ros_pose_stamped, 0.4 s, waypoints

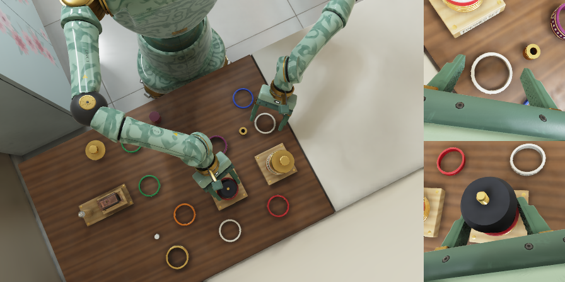R 749 -52 864, 62 23 -75, 35 -94 0, 67. L 597 148 836, 44 -38 -81, -64 -77 1, 86. Base. Camera 733 -97 1924, -13 5 -99, 36 93 0
right_pose: {position: {x: 0.7494, y: -0.0516, z: 0.8643}, orientation: {x: -0.921, y: -0.163, z: -0.349, w: 0.064}}
right_gripper: {position: 0.0670}
left_pose: {position: {x: 0.5975, y: 0.1480, z: 0.8363}, orientation: {x: 0.895, y: -0.324, z: 0.288, w: 0.109}}
left_gripper: {position: 0.0856}
base: {forward: 0.0000, left: 0.0000, turn_left: 0.000}

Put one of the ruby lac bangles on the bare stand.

right_pose: {position: {x: 0.7493, y: -0.0524, z: 0.8479}, orientation: {x: -0.920, y: -0.163, z: -0.350, w: 0.064}}
right_gripper: {position: 0.0550}
left_pose: {position: {x: 0.5973, y: 0.1489, z: 0.8173}, orientation: {x: 0.894, y: -0.324, z: 0.288, w: 0.108}}
base: {forward: 0.0000, left: 0.0002, turn_left: 0.000}
